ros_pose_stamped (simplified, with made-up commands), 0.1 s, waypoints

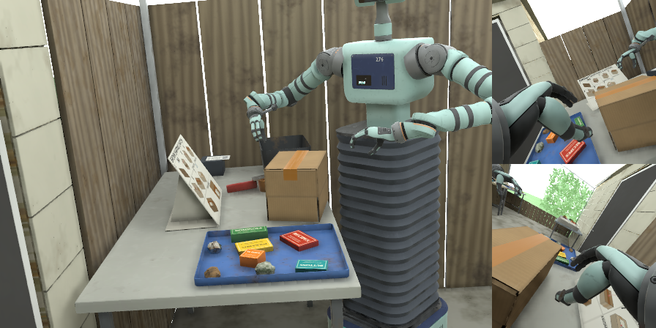R 378 -305 251, 10 43 -90, 84 45 31, 52, tips 13 7 105, 18 71 105, 3 72 105. L 392 174 271, 5 -66 -75, -68 53 -51, 51, tips 13 -7 104, 18 -71 105, 3 -71 105. Base. Camera 1699 1122 660, -63 -73 -25, -74 67 -8
right_pose: {position: {x: 0.3784, y: -0.3052, z: 0.2507}, orientation: {x: -0.479, y: -0.848, z: -0.219, w: 0.063}}
right_gripper: {position: 0.0520}
right_thumb: {thumb_x: 0.0127, thumb_y: 0.0069, thumb_z: 0.1046}
right_index: {index_x: 0.0180, index_y: 0.0712, index_z: 0.1052}
right_middle: {middle_x: 0.0032, middle_y: 0.0719, middle_z: 0.1052}
left_pose: {position: {x: 0.3915, y: 0.1745, z: 0.2709}, orientation: {x: 0.350, y: -0.867, z: 0.339, w: 0.106}}
left_gripper: {position: 0.0514}
left_thumb: {thumb_x: 0.0127, thumb_y: -0.0073, thumb_z: 0.1043}
left_index: {index_x: 0.0178, index_y: -0.0713, index_z: 0.1053}
left_middle: {middle_x: 0.0033, middle_y: -0.0714, middle_z: 0.1050}
base: {forward: 0.0000, left: 0.0000, turn_left: 0.000}

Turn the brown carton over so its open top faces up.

right_pose: {position: {x: 0.3783, y: -0.3036, z: 0.2506}, orientation: {x: -0.479, y: -0.848, z: -0.218, w: 0.062}}
right_thumb: {thumb_x: 0.0123, thumb_y: 0.0072, thumb_z: 0.1046}
right_index: {index_x: 0.0179, index_y: 0.0713, index_z: 0.1052}
right_middle: {middle_x: 0.0032, middle_y: 0.0721, middle_z: 0.1048}
left_pose: {position: {x: 0.3917, y: 0.1755, z: 0.2707}, orientation: {x: 0.347, y: -0.869, z: 0.336, w: 0.107}}
left_gripper: {position: 0.0511}
left_thumb: {thumb_x: 0.0128, thumb_y: -0.0070, thumb_z: 0.1043}
left_index: {index_x: 0.0178, index_y: -0.0716, index_z: 0.1062}
left_middle: {middle_x: 0.0034, middle_y: -0.0708, middle_z: 0.1053}
base: {forward: 0.0281, left: 0.0703, turn_left: -0.248}
